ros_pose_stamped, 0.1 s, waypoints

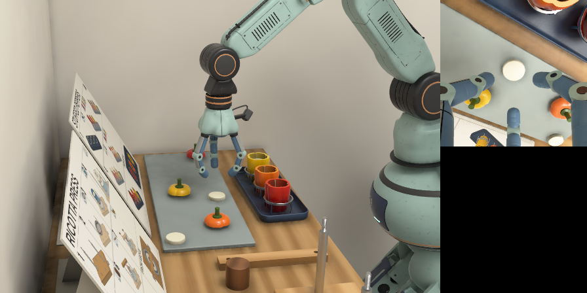R 475 153 87, 0 0 -100, -17 99 0, 54, tips 0 -35 146, 30 17 146, -31 18 147. Camera 482 1495 616, -1 -94 -33, -100 0 2
pose: {position: {x: 0.4746, y: 0.1534, z: 0.0869}, orientation: {x: -0.086, y: 0.996, z: 0.002, w: 0.003}}
gripper: {position: 0.0540}
thumb: {thumb_x: 0.0000, thumb_y: -0.0348, thumb_z: 0.1464}
index: {index_x: 0.0302, index_y: 0.0173, index_z: 0.1464}
middle: {middle_x: -0.0307, middle_y: 0.0176, middle_z: 0.1466}

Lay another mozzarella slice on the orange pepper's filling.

pose: {position: {x: 0.4746, y: 0.1534, z: 0.0719}, orientation: {x: -0.085, y: 0.996, z: 0.006, w: 0.002}}
gripper: {position: 0.0527}
thumb: {thumb_x: 0.0000, thumb_y: -0.0329, thumb_z: 0.1459}
index: {index_x: 0.0278, index_y: 0.0158, index_z: 0.1459}
middle: {middle_x: -0.0282, middle_y: 0.0162, middle_z: 0.1460}
